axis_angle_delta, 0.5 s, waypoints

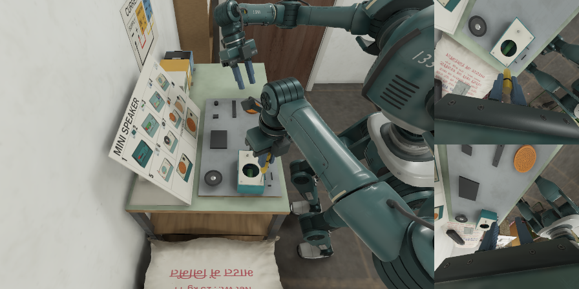R 457 -133 1021, -31 39 -87, -77 -64 -1, 37. L 419 160 1001, 0 0 -100, -90 -44 0, 16. Base. Camera 517 496 1489, 5 -62 -78, -100 -4 -3

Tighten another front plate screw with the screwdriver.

right position: 0.0 0.0 0.0
left position: -0.1 0.1 0.0; rotation: 0.00 0.00 1.00 68.3; gripper: 0.0
base: 0.0 0.0 0.0
